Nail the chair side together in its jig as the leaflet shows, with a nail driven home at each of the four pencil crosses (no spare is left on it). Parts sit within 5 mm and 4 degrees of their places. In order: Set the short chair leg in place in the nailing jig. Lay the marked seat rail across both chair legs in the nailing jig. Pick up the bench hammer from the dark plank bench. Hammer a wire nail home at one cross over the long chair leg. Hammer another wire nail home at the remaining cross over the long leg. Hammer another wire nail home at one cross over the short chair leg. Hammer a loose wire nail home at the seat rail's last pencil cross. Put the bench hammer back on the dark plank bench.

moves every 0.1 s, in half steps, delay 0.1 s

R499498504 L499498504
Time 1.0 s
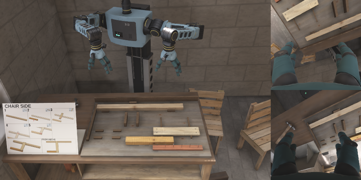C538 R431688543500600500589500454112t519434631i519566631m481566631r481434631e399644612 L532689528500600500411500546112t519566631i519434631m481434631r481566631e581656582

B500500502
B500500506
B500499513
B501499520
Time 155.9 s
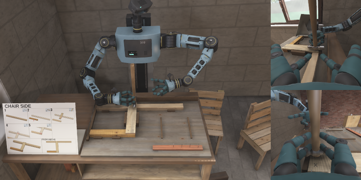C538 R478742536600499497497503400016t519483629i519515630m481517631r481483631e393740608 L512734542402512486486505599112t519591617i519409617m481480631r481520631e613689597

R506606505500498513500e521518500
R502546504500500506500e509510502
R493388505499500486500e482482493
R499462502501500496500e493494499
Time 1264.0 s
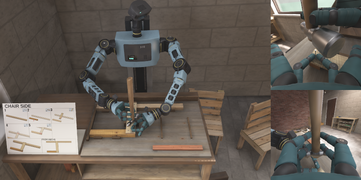C538 R476728479577500436436500423016t519484630i519516631m481517631r481483630e398731583 L476753480410523464464504593112t519592615i519407615m481491631r481508631e559706561

hold
L502498504
hold
hold
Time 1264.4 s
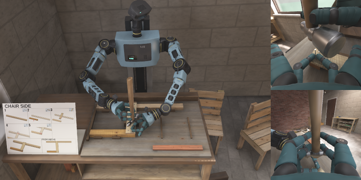C538 R476728479577500436436500423016t519484630i519516631m481517631r481483630e398731583 L476753480410523464464504593112t519592615i519407615m481491631r481508631e559706561

Lr500499499
hold
hold
Lm500501499
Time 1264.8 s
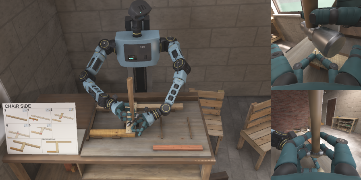C538 R476728479577500436436500423016t519484630i519516631m481517631r481483630e398731583 L476753480410523464464504593112t519592615i519407615m481491631r481508631e559706561

R500498506 Lm500502499
hold
Lm500502499r500499501
hold
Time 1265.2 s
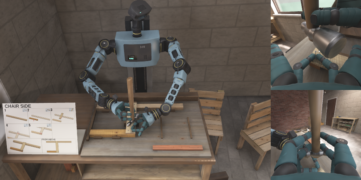C538 R476728480577500436436500423016t519484630i519516631m481517631r481483630e398732583 L476753480410523464464504593112t519592615i519407615m481492631r481508631e559706561

Lm500503499r500500501
hold
Lm500502500
R500506503 Lm500501500r500499499
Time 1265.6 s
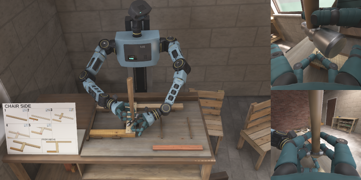C538 R476728480577500436436500423016t519484630i519516631m481517631r481483630e398732583 L476753480410523464464504593112t519592615i519407615m481493631r481508632e559706561

R500554500 Lm500500501r500499498
R498592499
R498534496
R497446497e489468485 Lm500500499r500500501
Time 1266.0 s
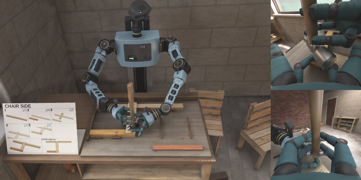C538 R476738479577500436436500423016t519484630i519516631m481517631r481483630e402737584 L476753480410523464464504593112t519592615i519407615m481492632r481508630e559706561

R498414499e476448479 Lm500499499
Re485466487 Lr500500502
R500482503t499524488i501463476m501462475r501537477
Ri501463476m501463475r501537477 Lr500499500
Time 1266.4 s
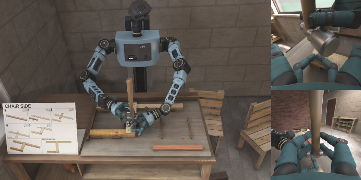C538 R476728478577500436436500423016t519484630i519516631m481517631r481483630e399732582 L476753480410523464464504593112t519592615i519407615m481492631r481508632e559706561

R500496503i501463476m501462475r501537477 Lr500500499
R499494504i501463476m501462475r501537477 Lr500500498
R493488505i501463477m501463476r501537477 L502494504r500501498
R486480507 L502492504r500501498
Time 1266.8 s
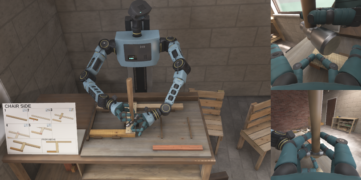C538 R476728478577500436436500423016t518484630i519516631m481517631r481483630e399732583 L476753480410523464464504593112t519592615i519407615m481492631r481508631e559706561

R475464510497500500500i501463476m501462475r501537477 L506486505501500498500r500501500
R464450514 L513482509503502497500r500500501
R457442516 L525478516504504493500
R456442515 L540476521506504490500
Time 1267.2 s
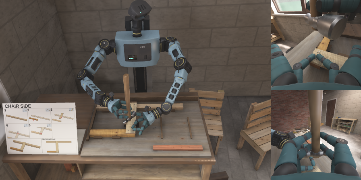C538 R470721480577500436436499423016t518484630i519516631m481517631r481483630e393728584 L478750481410525465465503594112t519592615i519407615m481492631r481509631e561702561

R466452513498500499500i501463477m501463476r501537477 L550474524509506489500
R477464509 L554476526510506488500
R488480505i501463477m501462476r501537478 L554482526509508487500
Ri501463477m501462476r501537478 L554488526507510482500
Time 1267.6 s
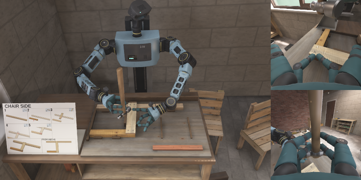C538 R464714481577499436436498423016t518484630i519516631m481517631r481483630e390725586 L487746485411534470468500595112t519592615i519407615m481492631r481509631e568693563

Ri501463476m501462475r501537477 L556492524506510481500
L554494523506510481500
R502496504 L545496518506508484500
L530498515505508488500
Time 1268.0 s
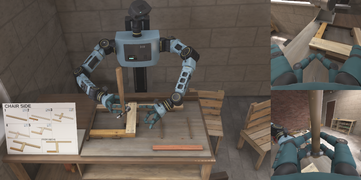C538 R464714481577499436436498423016t518484630i519516631m481517631r481483630e390725586 L496746488413543475473500596112t519592615i519407615m481492631r481509631e571687564

L516498509
L506498505
hold
hold
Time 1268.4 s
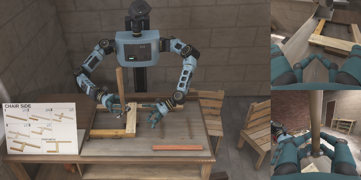C538 R464714481577499436436498423016t518484630i519516631m481517631r481483630e390725586 L499746489414547478475500597112t519592615i519407615m481492631r481509631e571685565

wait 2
L494494500499498504500
L481488494498492511500
L465476486498482524500
L453462475497470537500
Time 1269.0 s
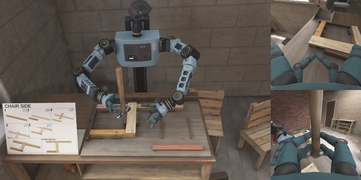C538 R464714481577499436436498423016t518484630i519516631m481517631r481483630e390725586 L495744488413541474471499596112t519592615i519407615m481492631r481509631e572686565

L452450464502458547500e516544500
L464446456510446550500e520552501
L482450453522440551500e526560506
L501464459538438545500e531568510
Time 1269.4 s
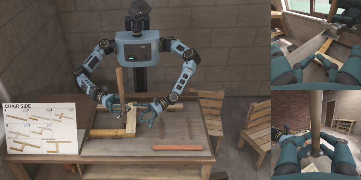C538 R464714481577499436436499423016t518484630i519516631m481517631r481483630e389725586 L488736480414520453450486586112t519592615i519407615m481492631r481508631e574692565

L519484472551442533500e535574514
Re505498497 L530510489556458503500e530560515
L537538506545480462500e515534510
L543556521533504428500e498506499
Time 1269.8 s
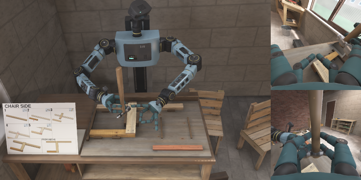C538 R464714481577499436436498423016t518484630i519516631m481517631r481483630e390725586 L493736475432532435428459555112t519592615i519407615m481492631r481508631e581705568

L548558530524522410500e487494494
L556552542523536409500e479486487
L559538554525544416500e479486490
L560524559527546428500e479484490
